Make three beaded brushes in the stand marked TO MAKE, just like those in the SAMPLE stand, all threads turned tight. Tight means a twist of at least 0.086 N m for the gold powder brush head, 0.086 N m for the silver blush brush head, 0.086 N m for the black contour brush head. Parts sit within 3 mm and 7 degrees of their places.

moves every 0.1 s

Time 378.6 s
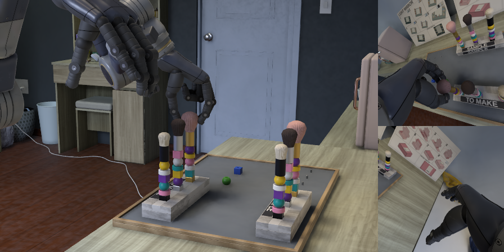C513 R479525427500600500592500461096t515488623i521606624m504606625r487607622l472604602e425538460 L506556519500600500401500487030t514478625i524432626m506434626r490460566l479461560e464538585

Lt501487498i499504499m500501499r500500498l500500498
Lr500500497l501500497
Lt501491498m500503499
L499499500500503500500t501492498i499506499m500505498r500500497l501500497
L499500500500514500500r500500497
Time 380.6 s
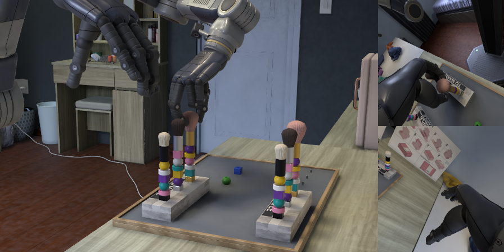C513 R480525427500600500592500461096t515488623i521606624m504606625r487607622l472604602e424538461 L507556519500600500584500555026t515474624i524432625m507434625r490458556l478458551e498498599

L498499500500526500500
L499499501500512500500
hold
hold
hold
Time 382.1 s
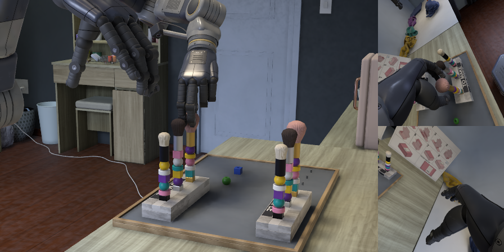C513 R479525427500600500592500461096t515488623i521606624m504606625r487607622l472604602e424538461 L506556519501600501517499599039t515480624i524426625m507426625r490459560l478460554e482504616

L498500499500454500500r500501505l500500503
L499500499500454500500r500500502l500500502
L499499500500452500500r500500502
L500499500500448499500
L501499500501445499500l501500501
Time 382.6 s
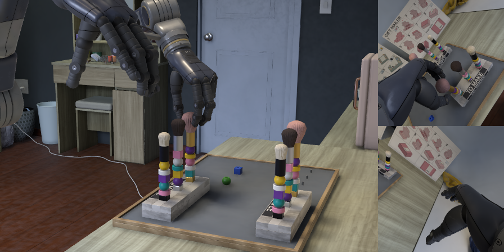C513 R479525427500600500592500461096t515488623i521606624m504606625r487607622l472604602e424538461 L506556519500600499427500568039t515480624i524426625m507426625r490460566l478460558e467523611

L501499500501444500500
L500500500501447500500
L498502501501458500500l500501501
L497502502502471500500
L498501502502485500500
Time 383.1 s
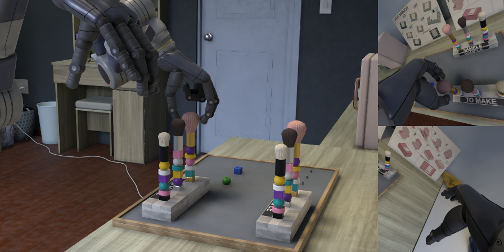C513 R479525427500600500592500461096t515488623i521606624m504606625r487607622l472604602e424538461 L506556519500600499400500491039t515480624i524426625m507426625r490460566l479461560e463538586

L498501501
hold
hold
Lt500495500i499505500m500505500
hold
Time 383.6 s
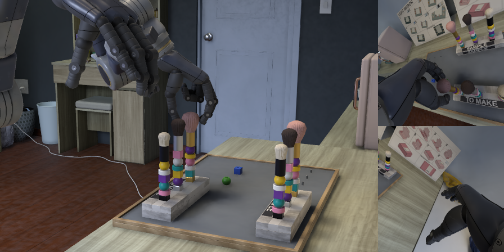C513 R479525427500600500592500461096t515488623i521606624m504606625r487607622l472604602e424538461 L506556519500600500401500487035t515478624i524429625m507428625r490460566l479461560e463538585

Lm500505500
Lt500496500i500504500m500505500
Lt500501500i501500500m500505500
Li500499500m500502500
Lt501491498i499504499m499503498r500500499l500500499
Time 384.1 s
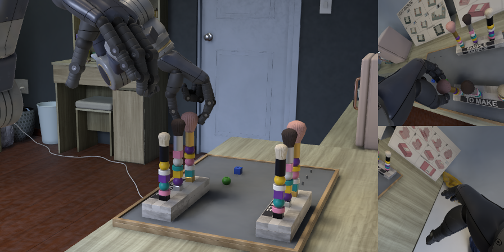C513 R479525427500600500592500461096t515488623i521606624m504606625r487607622l472604602e424538461 L506556519500600500401500487031t515478624i524431625m507433626r490460566l479461560e463538585

Lt502479495i499509498m499507497r500500497l501500497
L499500501500503500500
L499499501500514500500t502480495i499510498m500509497r500500497l501499497e499497515
L499499501500527500500t502480494i498511497m500510496r500500497l501500497
L500499501500540500500t502478494i498513497m500512496r500500497l500500498e502483543
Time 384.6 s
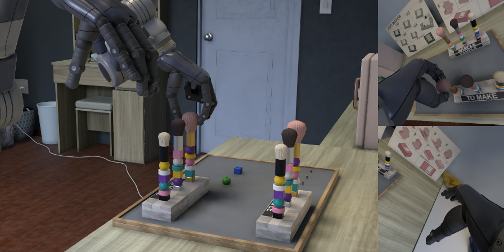C513 R479525427500600500592500461096t515488623i521606624m504606625r487607622l472604602e424538461 L506556519500600501401500516026t515473624i524432625m506433625r490460562l479461555e462537591

L499499501500549500500t502476492i498514496m500513495r500500497l500500498
L499500501499552500500t502473491i498515496m500514495r500500497l500500498
L498500501499552501500t502470489i498516495m499514494l500499498
L498500501500551501500r500499498l500499498
L499500500500549501500r500499498
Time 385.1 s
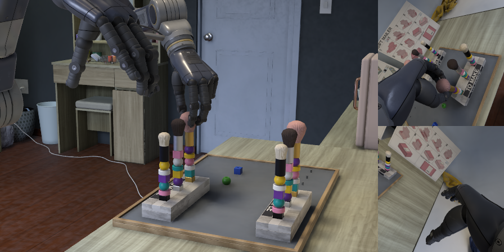C513 R479525427500600500592500461096t515488623i521606624m504606625r487607622l472604602e424538461 L506556519500600501456499590024t515473624i523433625m505435624r491460558l479460552e471517615

L500499500499547500500l500499499
L501499500499547500500
L500499499500549500500t501471489m500513495r499499499l500499499
L499499499500551501500
L499499499500553501500
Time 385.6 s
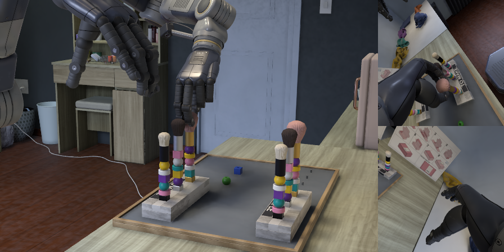C513 R479525427500600500592500461096t515488623i521606624m504606625r487607622l472604602e424538461 L506556519500600500544500590024t516473624i523433625m505435624r490459557l478458551e487502612

L499498499500554500500r500498499
L499498499499546500500
L498498499499535500500e521490469
L498498500500522500500
hold
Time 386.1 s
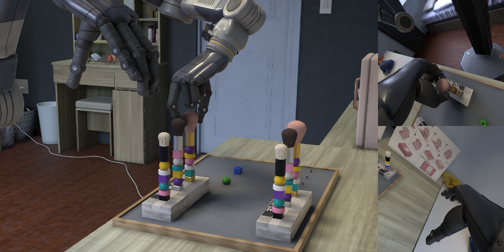C513 R480525427500600500592500461096t515488623i521606624m504606625r487607622l472604602e424538461 L506556519500600500590500544024t516473624i523433625m505434625r490457556l478458551e500498596

hold
hold
Lt499471489
hold
hold
hold
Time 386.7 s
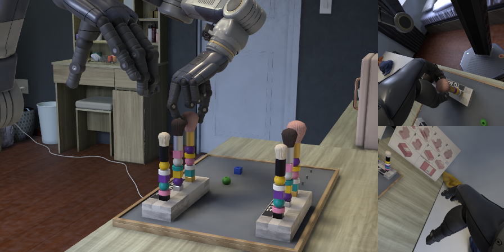C513 R479525427500600500592500461096t515488623i521606624m504606625r487607622l472604602e424538461 L506556519500600500590500545024t515473624i523433625m505434625r490457556l478458551e500498596

hold
L498498500
hold
L498498500
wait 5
Lt499485496i499508498m501507498
Lt501500500i500501500m500501500
Lt500501500i500499500m500499500
Lt500502500i500497500m499497500
Lt499502500i500496500m500496500
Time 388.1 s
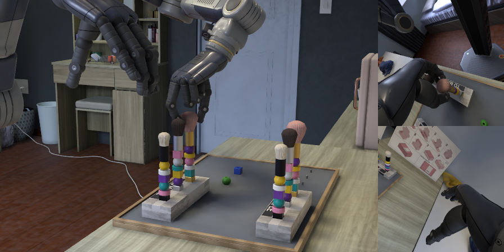C513 R479525427500600500592500461096t515488623i521606624m504606625r487607622l472604602e424538461 L506556519500600500590500544030t515476624i524430626m505432625r490457556l478458551e500498596

Lt499507500i500493500m500492500r500501502l500501501
Lr500503503l501503503
Li500497500m501496500r500502506l501502505
Lt500501500r500501504
Li500501500r500500503l500500502
